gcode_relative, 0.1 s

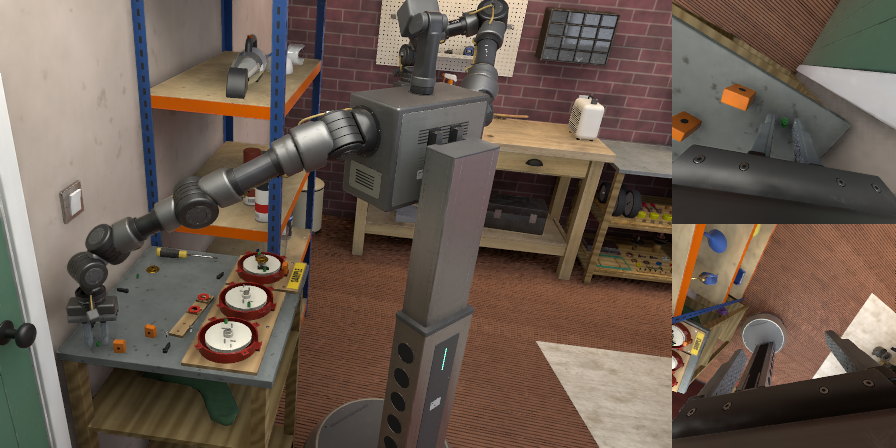R 411 -343 452, 0 0 -100, 0 -100 0, 110. L 317 804 19, 0 0 -100, 48 88 0, 25. Base. Camera -910 1109 949, 67 -60 -44, -63 -77 7

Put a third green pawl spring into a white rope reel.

T2 G91 G1 X0.4 Y0.2 Z0.0 A-0.3 B0.0 C0.0 S24.5
